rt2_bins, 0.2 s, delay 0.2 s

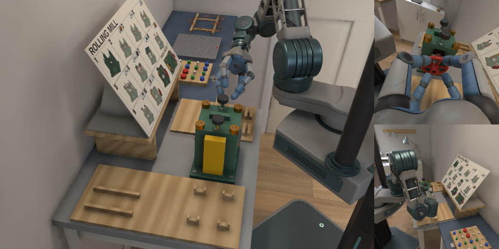R 348 196 153, -57 74 -36, 80 41 -43, 42, tips 0 -30 157, 30 0 157, 0 31 158, -30 0 157. Base. Camera -390 921 849, 62 -46 -63, -60 -80 0

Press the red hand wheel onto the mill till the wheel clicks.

0 130 126 134 120 121 128 187 128 128 128 128 128 128 128 128 128 128 128 128 128 128 128
